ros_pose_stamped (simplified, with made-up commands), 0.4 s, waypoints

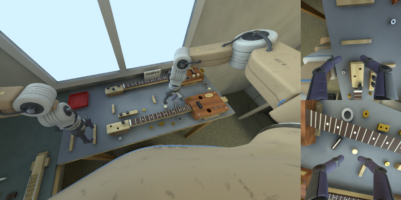R 390 -226 89, 0 0 -100, -26 96 0, 34, tips 0 -26 146, 0 25 146. L 296 251 102, 0 0 -100, 100 0 0, 47, tips 0 32 146, 0 -32 146. Base. Head -14 57. Camera 84 -17 646, 52 -13 -84, -25 -97 0
right_pose: {position: {x: 0.3900, y: -0.2265, z: 0.0890}, orientation: {x: -0.133, y: 0.991, z: 0.000, w: 0.002}}
right_gripper: {position: 0.0342}
right_thumb: {thumb_x: 0.0000, thumb_y: -0.0256, thumb_z: 0.1457}
right_index: {index_x: 0.0000, index_y: 0.0252, index_z: 0.1463}
left_pose: {position: {x: 0.2956, y: 0.2508, z: 0.1018}, orientation: {x: 0.707, y: 0.707, z: -0.002, w: 0.000}}
left_gripper: {position: 0.0470}
left_thumb: {thumb_x: 0.0000, thumb_y: 0.0321, thumb_z: 0.1457}
left_index: {index_x: 0.0000, index_y: -0.0315, index_z: 0.1465}
base: {forward: 0.0000, left: 0.0000, turn_left: 0.000}
head: {pan: -0.250, tilt: 1.000}

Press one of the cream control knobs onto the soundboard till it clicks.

right_pose: {position: {x: 0.3893, y: -0.2073, z: 0.0577}, orientation: {x: -0.305, y: 0.952, z: 0.002, w: 0.001}}
right_gripper: {position: 0.0335}
right_thumb: {thumb_x: 0.0000, thumb_y: -0.0257, thumb_z: 0.1457}
right_index: {index_x: 0.0000, index_y: 0.0253, index_z: 0.1462}
left_pose: {position: {x: 0.2956, y: 0.2507, z: 0.1018}, orientation: {x: 0.707, y: 0.707, z: -0.002, w: 0.000}}
left_gripper: {position: 0.0475}
left_thumb: {thumb_x: 0.0000, thumb_y: 0.0325, thumb_z: 0.1454}
left_index: {index_x: 0.0000, index_y: -0.0323, index_z: 0.1464}
base: {forward: 0.0000, left: -0.0001, turn_left: 0.000}
head: {pan: -0.249, tilt: 1.000}
